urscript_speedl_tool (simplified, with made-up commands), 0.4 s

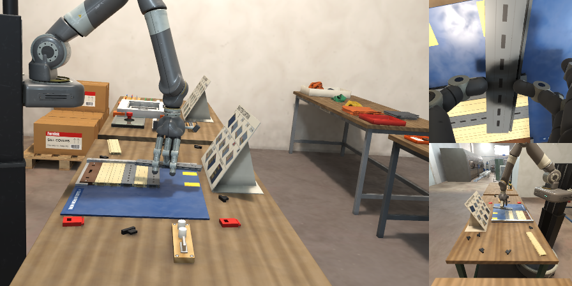R -125 465 1575, 1 100 -4, -9 -4 -99, 36, tips 0 -30 158, 30 98 175, 0 28 160, -30 97 175. Base. Camera 541, 2 23 97, 100 -9 0

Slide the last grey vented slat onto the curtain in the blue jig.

speedl(in_tool([0.052, 0.270, 0.038, -0.03, -0.06, 1.82]), a=5)
rq_move(221)
set_thumb([0.000, 0.000, 0.000])
set_index([0.000, 0.000, 0.000])
set_middle([0.000, 0.000, 0.000])
set_ring([0.000, 0.000, 0.000])
set_base([0.000, 0.000, 0.000])
